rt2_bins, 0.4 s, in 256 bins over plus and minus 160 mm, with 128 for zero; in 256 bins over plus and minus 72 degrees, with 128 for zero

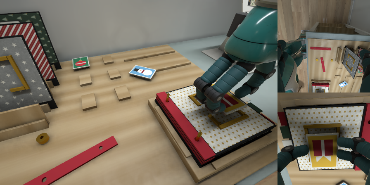R 281 -239 73, 0 0 -100, 0 100 0, 44, tips 0 -33 131, 12 29 131, -12 29 131. L 289 343 354, 1 0 -100, 100 0 1, 126, tips 0 75 145, 12 -74 147, -12 -74 147. Base. Head -22 42. Camera 186 -31 244, 69 -28 -67, -37 -93 0

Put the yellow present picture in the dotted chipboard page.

0 126 128 115 127 130 127 196 128 128 128 128 128 128 128 128 128 128 128 128 128 128 128 0 128 128 128 128 128 128 128 128 128 128 128 128 128 128
